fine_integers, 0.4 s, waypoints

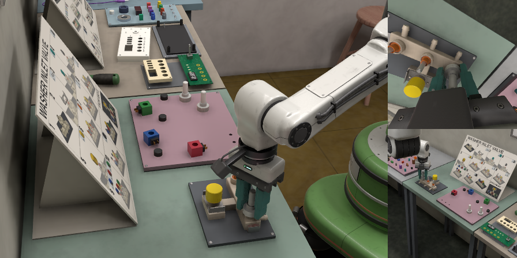R 869 187 41, 0 0 -100, -22 98 0, 31. Base. Camera 1449 757 744, -51 -66 -55, -80 60 2
86945,18727,4076,3489,-31201,11,3060,0,0,0

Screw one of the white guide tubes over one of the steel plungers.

86961,18709,3896,1441,-31360,10,4060,23,-1,-2
